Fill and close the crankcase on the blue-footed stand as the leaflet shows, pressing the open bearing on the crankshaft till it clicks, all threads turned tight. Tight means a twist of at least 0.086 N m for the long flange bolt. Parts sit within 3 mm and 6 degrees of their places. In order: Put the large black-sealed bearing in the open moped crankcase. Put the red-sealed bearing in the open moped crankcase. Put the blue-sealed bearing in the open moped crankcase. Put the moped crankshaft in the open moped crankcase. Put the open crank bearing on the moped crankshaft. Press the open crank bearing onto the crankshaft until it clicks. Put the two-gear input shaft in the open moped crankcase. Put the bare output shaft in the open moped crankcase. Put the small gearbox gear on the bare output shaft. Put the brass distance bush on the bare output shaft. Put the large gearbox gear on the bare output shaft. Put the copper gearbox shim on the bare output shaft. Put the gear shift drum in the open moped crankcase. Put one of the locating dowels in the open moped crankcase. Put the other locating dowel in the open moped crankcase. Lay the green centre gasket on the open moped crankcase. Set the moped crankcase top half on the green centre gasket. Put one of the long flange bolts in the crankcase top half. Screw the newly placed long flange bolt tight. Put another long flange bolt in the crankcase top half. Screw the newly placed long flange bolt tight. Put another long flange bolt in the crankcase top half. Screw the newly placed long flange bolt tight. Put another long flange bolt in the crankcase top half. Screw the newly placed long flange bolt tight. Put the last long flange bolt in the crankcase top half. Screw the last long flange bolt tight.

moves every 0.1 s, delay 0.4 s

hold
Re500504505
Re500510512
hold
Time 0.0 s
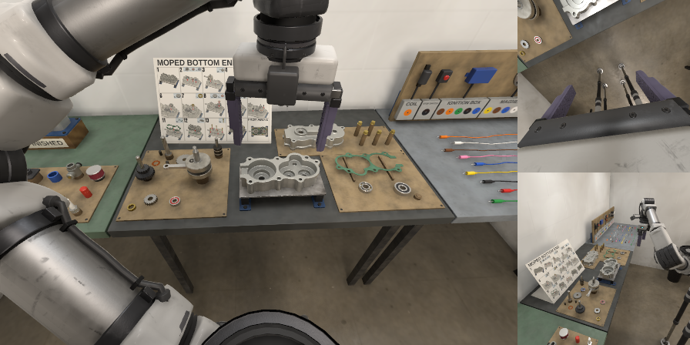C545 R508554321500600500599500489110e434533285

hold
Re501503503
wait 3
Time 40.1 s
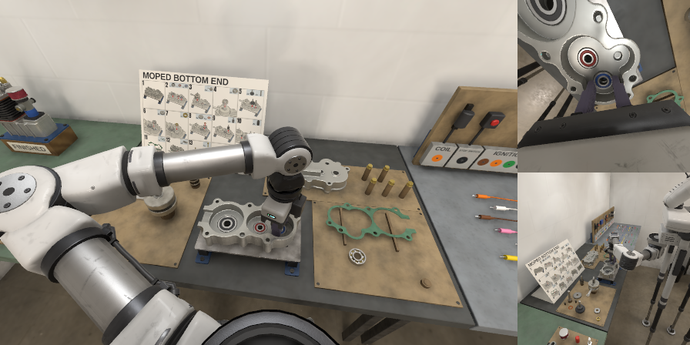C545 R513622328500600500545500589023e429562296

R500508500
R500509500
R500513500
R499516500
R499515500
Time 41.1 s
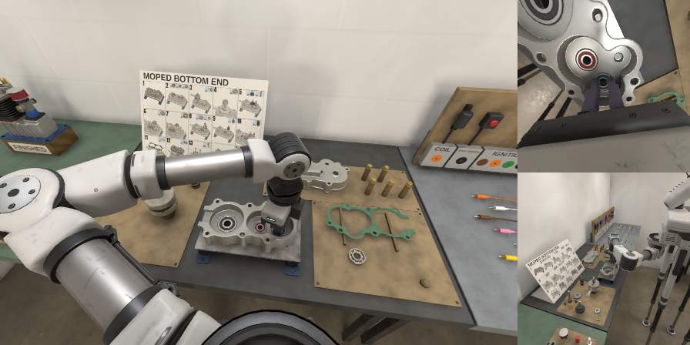C545 R513624329500600501545499589016e429563297

R499475500
R497463500500499500500
R489465503500498500500
R478473507500496500500
R463480511500495500500
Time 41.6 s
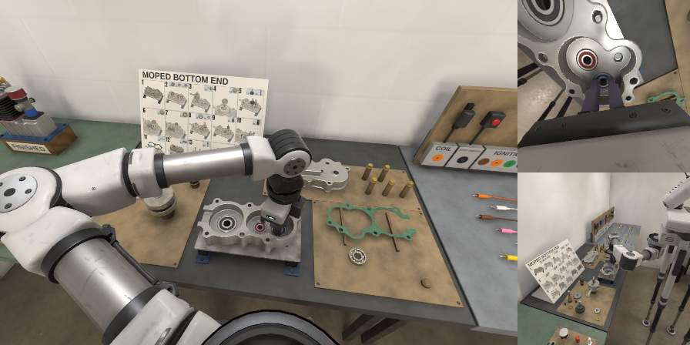C545 R513621328500600500545500589016e429562295

R452484514500494500500
R446487516500493500500
R445488516500493500500
R445489515500494501500
R445489515500494501500e493494471
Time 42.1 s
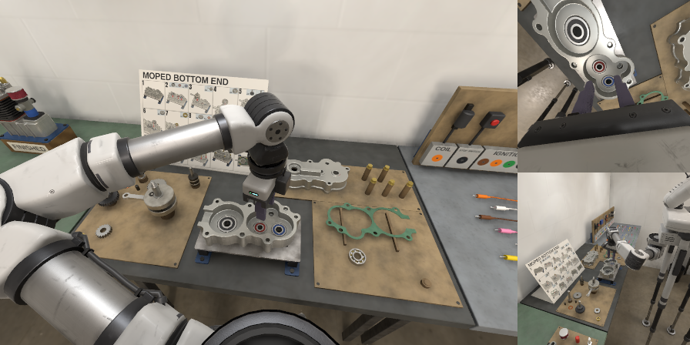C545 R502607331500600500540500592037e425557287

R445488516500493501500e496484472
R445488516500493500500e498486477
R445488516501493500500e498495484
R445489516500493501500
R445490516500493501500
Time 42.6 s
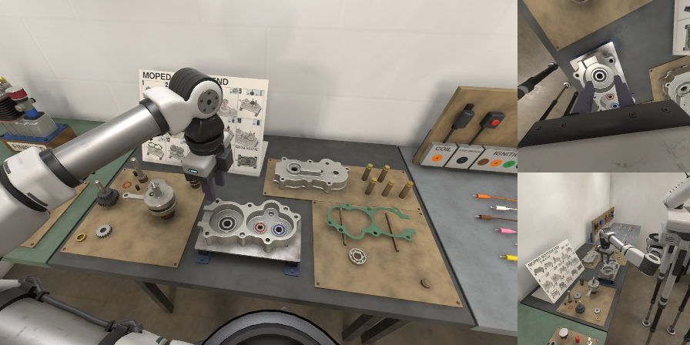C545 R473600338500600500529500596037e418558270

R449493515500494501500
R460501511500495500500
R474509507500497500500
R487513504501498501500
R496511502
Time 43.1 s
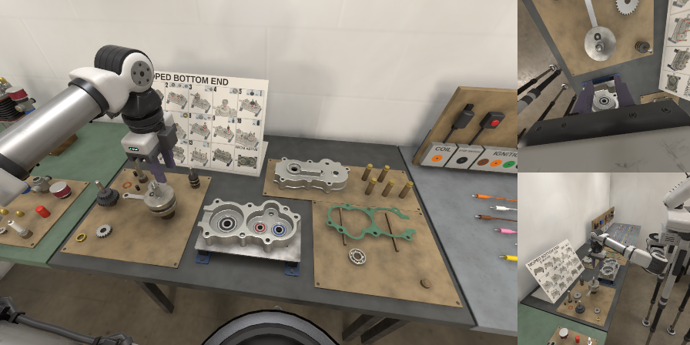C545 R445595346501600500516500599037e417555262

R500506500
hold
hold
hold
hold
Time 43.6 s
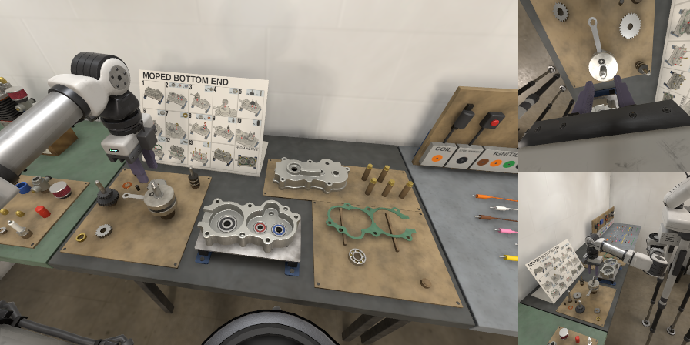C545 R435599348500600500512500599037e417558262

R500509500
R501518499
R501526498
R500528499
R500527500
R500524500
R500517500
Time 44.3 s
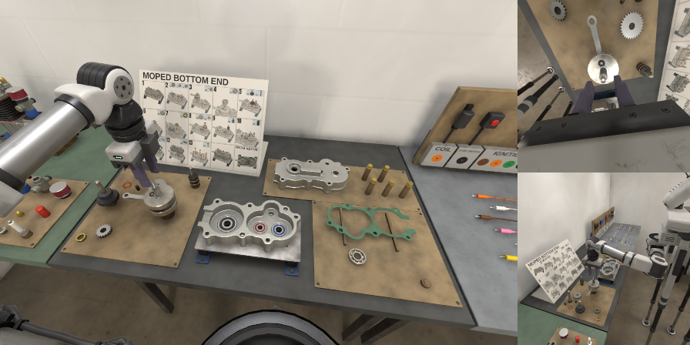C545 R435604348500600500512500599037e416560261

R500510500
R500505500
hold
R500500500
R500499500500500500463
